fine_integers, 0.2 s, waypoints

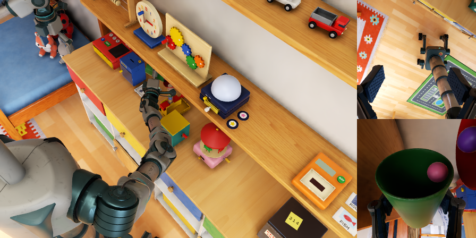R 759 10 293, 96 27 8, 7 6 -100, 64. L 479 268 561, 0 0 -100, 0 -100 0, 96. Base. Camera -153 -457 1365, 53 20 -82, 39 -92 2
75911,979,29318,-12348,9782,-10050,6450,47927,26816,56110,31382,16,-46,9600,0,0,0

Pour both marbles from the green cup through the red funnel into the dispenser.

75959,723,29563,-11768,10027,-9736,5516,47926,26843,56102,31392,17,-29,9600,3,11,1
